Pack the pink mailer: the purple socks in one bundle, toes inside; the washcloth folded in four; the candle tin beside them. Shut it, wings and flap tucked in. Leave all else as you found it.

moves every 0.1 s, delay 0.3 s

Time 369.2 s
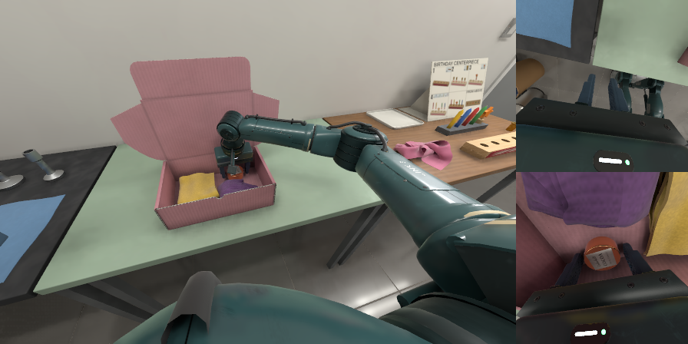C542 R485601367493597523403500474073e558548326 L387568289500600500597500525025e368530218 E484542

R501479497e502487502
R503458492e505477503
R505448486e509476502
R508452482500501500477e510479501
R512454483e512478501
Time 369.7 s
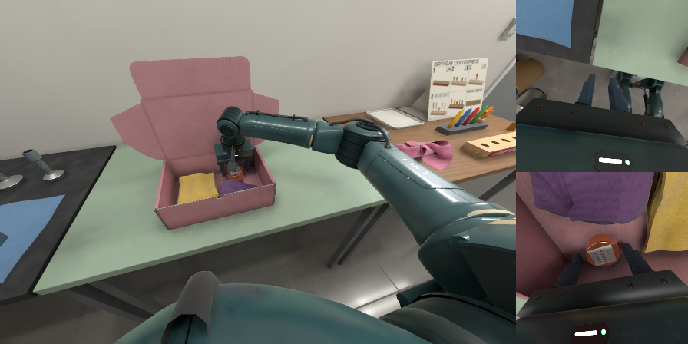C542 R485595366493597523403499474073e558547326 L387568289500600500597500525025e368530217 E484542

R516455485498500499500 L502498503500502500511
R523458489493500497500 L510490517500510500500
R529461494487500496500 L518480533500518500500
R533464499484500495500e510471496 L522475541500523500500
R533466502485498495486e509462494 L523475542500524500500
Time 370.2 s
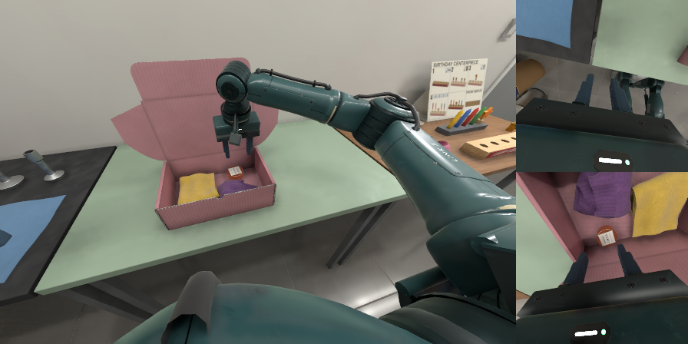C542 R491571358494597522403500474050e564535327 L388568290500600500597500523035e368530218 E484542

R529468506491487497500e511464492 L523475541500523500500
R524473510496475499500e511472492 L524474541500523500500
R521477513499468499500e508478493 L524475541501524500500
R519478514499467499500e504483494 L523475542501524500500
R518479515500467500500e502484494 L523476542500523500500e527479540
